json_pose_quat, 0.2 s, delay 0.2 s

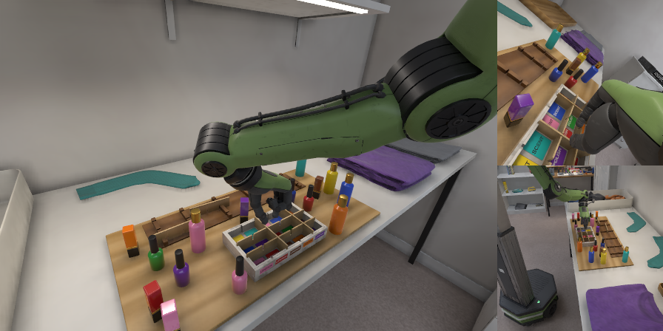R 278 -456 94, -13 1 -99, -81 -58 11, 6, tips 15 32 124, 15 62 125, 6 44 73, -10 40 66. Base. Camera 339 -54 418, -2 -89 -45, -100 1 3
{"arm": {"position": [0.278, -0.456, 0.094], "rotation": [0.028, 0.886, -0.460, -0.062], "gripper": 0.006, "thumb": [0.015, 0.032, 0.124], "index": [0.015, 0.062, 0.125], "middle": [0.006, 0.044, 0.073], "ring": [-0.010, 0.040, 0.066]}, "base": [0.000, 0.000, 0.000]}

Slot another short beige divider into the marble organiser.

{"arm": {"position": [0.318, -0.488, 0.120], "rotation": [0.006, 0.933, -0.358, -0.030], "thumb": [0.015, 0.032, 0.125], "index": [0.015, 0.061, 0.125], "middle": [0.006, 0.044, 0.074]}}
